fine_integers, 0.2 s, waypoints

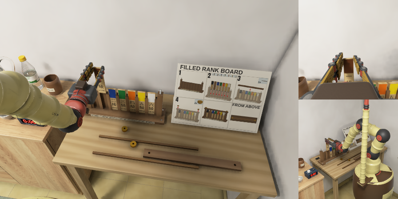R 675 13 1073, 100 0 0, 0 -100 0, 37. Base. Camera 21 -310 1605, 69 10 -72, 15 -99 0
67465,1313,107314,-22210,21,-22202,3682,0,0,0

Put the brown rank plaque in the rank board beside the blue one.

68183,1384,107020,-22220,19,-22189,2592,-7,-24,0
